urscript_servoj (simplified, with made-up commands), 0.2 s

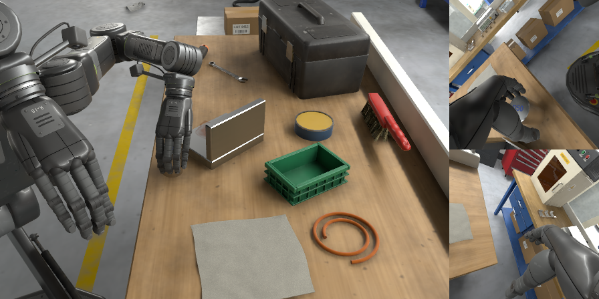R joints 136 14 -83 100 -90 97 -94, 435 30 1099, 0 0 -100, 100 0 0, 96, tips 15 -12 123, 21 106 124, 4 106 125, -13 107 122, -28 104 102. L joints 111 132 -91 139 118 -75 -49, 203 371 866, 0 0 -100, -57 82 0, 75, tips 15 -2 125, 21 -92 125, 4 -92 125, -12 -93 122, -28 -93 108. Torso joints 178. Camera 886 -175 1503, -56 59 -58, 73 68 0
right: servoj([2.3670, 0.2496, -1.4451, 1.7453, -1.5681, 1.6931, -1.6465])
right: rq_move(0)
right: set_thumb([0.015, -0.012, 0.123])
right: set_index([0.021, 0.106, 0.124])
right: set_middle([0.004, 0.106, 0.125])
right: set_ring([-0.013, 0.107, 0.122])
right: set_little([-0.028, 0.104, 0.102])
left: servoj([1.9395, 2.3045, -1.5966, 2.4229, 2.0557, -1.3176, -0.8576])
left: rq_move(55)
left: set_thumb([0.015, -0.002, 0.125])
left: set_index([0.021, -0.092, 0.125])
left: set_middle([0.004, -0.092, 0.125])
left: set_ring([-0.012, -0.093, 0.122])
left: set_little([-0.028, -0.093, 0.108])
set_torso([0.178])

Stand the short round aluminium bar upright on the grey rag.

left: rq_move(79)
left: set_thumb([0.015, -0.006, 0.125])
left: set_index([0.021, -0.087, 0.125])
left: set_middle([0.004, -0.087, 0.125])
left: set_ring([-0.012, -0.088, 0.122])
left: set_little([-0.028, -0.088, 0.109])
